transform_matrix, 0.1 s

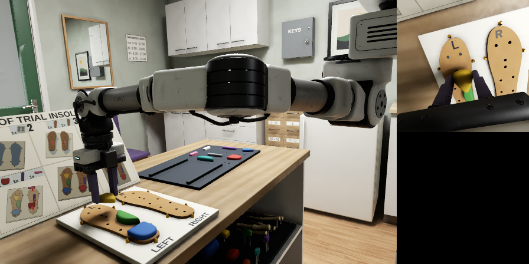R 713 359 71, 0 -1 -100, 2 -100 1, 40. Base. Camera 137 709 327, 61 -77 -18, -79 -61 -5
matrix: 1.000 0.016 -0.004 0.713 0.016 -1.000 -0.007 0.359 -0.004 0.007 -1.000 0.071; gripper: 0.040
base: 0.000 0.000 0.000

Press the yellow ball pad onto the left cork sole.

matrix: 1.000 0.016 -0.002 0.714 0.016 -1.000 -0.001 0.373 -0.002 0.001 -1.000 0.063; gripper: 0.028
